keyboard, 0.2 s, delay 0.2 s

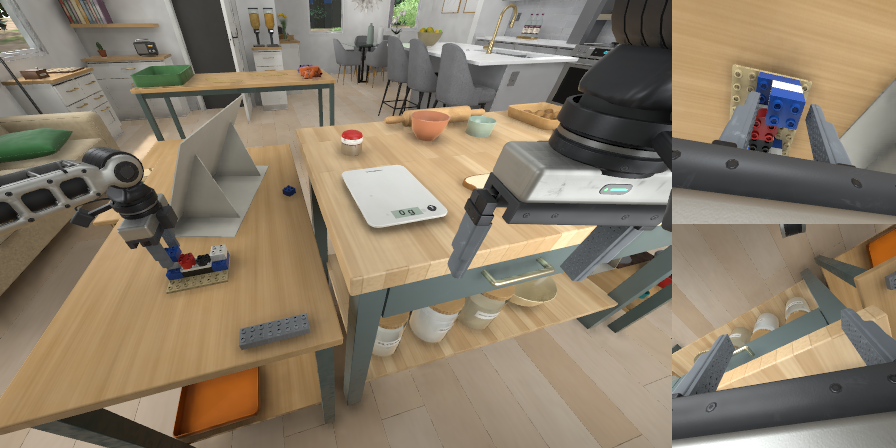R 187 193 161, 0 100 0, -100 0 3, 110. L -372 400 369, 0 100 0, -25 0 97, 48. Base. Camera 462, 0 65 76, 100 0 0

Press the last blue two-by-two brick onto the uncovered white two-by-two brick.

L> d4 r30 s11
